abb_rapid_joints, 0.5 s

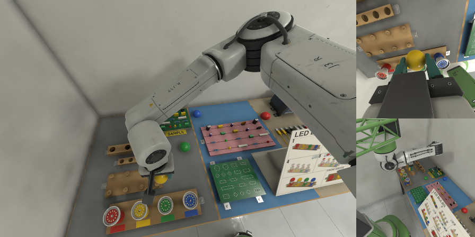R joints 33 93 -115 118 -99 66 -67, 651 129 144, 0 0 -100, -45 -89 0, 50. Torso joints 539. Base. Camera 506 152 616, 53 -35 -77, -55 -83 0
MoveAbsJ [32.7,93.2,-115.0,117.9,-99.1,66.4,-66.9], vmax, fine, tool0;
g_MoveTo 49.7;
Set_torso [539.1];
Set_base [0.0,0.0,0.0];

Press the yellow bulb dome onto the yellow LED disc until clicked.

MoveAbsJ [14.9,87.2,-113.4,112.5,-102.0,69.6,-55.2], vmax, fine, tool0;
g_MoveTo 40.2;
